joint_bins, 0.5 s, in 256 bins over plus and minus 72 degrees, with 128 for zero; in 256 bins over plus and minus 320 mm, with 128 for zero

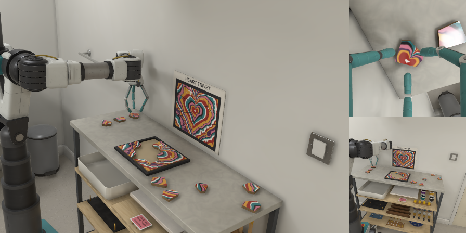R joints 88 16 -95 76 89 -84 -59, 667 -16 46, 0 0 -100, -50 86 0, 52, tips 0 -32 199, 28 16 199, -28 16 199. Torso joints 390. Base. Camera -550 -1445 792, 68 63 -38, 70 -72 6

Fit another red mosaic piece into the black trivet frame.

126 128 127 127 127 130 128 77 128 128 128 128 128 128 128 128 128 128 128 128 128
